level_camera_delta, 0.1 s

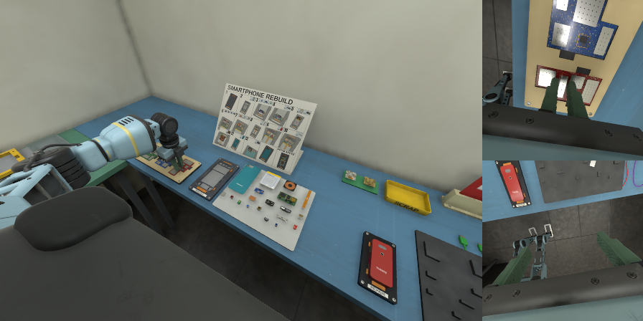R 459 239 -44, 0 100 0, 88 0 -48, 110. L -270 535 537, 0 100 0, 54 0 84, 15. Base. Head 29 43. Camera 1381, 0 68 73, 100 0 0

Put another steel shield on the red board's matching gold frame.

L502496499500500500500
